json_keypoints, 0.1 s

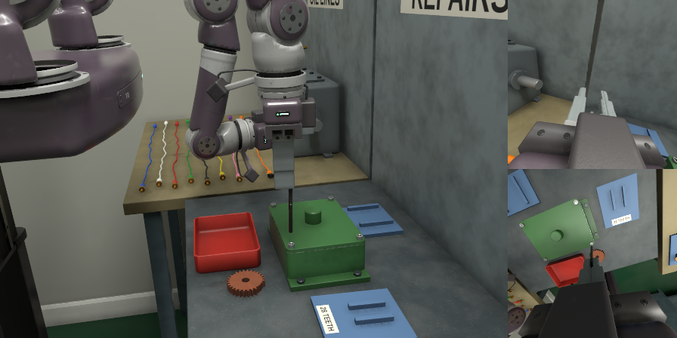R 349 -70 175, 0 0 -100, -14 -99 0, 4. L 456 271 156, 98 20 0, 20 -98 -1, 26. Base. Camera 239 -709 428, 10 93 -34, 99 -12 -6
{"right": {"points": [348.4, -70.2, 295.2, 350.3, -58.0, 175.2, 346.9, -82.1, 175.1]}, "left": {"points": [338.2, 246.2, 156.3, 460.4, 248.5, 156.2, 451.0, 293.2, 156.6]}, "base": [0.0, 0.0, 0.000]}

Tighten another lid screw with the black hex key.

{"right": {"points": [347.9, -69.7, 294.2, 348.6, -59.6, 174.2, 346.2, -79.8, 174.2]}, "left": {"points": [338.8, 246.1, 156.1, 461.0, 248.4, 155.9, 451.6, 293.1, 156.3]}, "base": [-0.2, 0.0, 0.000]}
